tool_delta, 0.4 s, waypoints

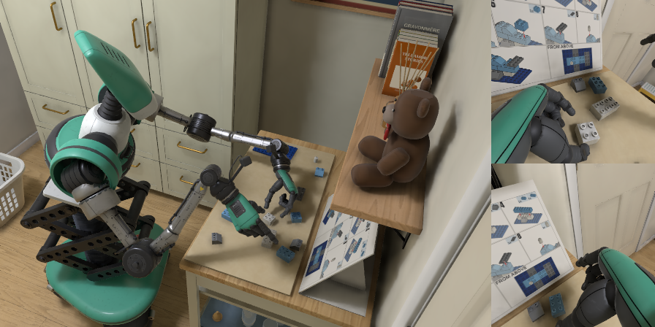R 108 903 788, 65 73 19, 28 1 -96, 72, tips 15 -12 123, 15 106 124, 6 44 75, -10 40 66, -21 39 60. L 147 1013 954, -46 66 -59, -79 0 61, 31, tips 15 -15 125, 15 -78 125, 6 -44 74, -10 -40 66, -21 -39 60. Base. Camera 1057, 3 65 76, 100 -5 0

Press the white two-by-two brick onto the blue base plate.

R500500501501500499499t500500500i500500500m500499501r500500500l500500501 L500499525500500500491t500493500i500507500m500500500r500500500l499500500 B500500500
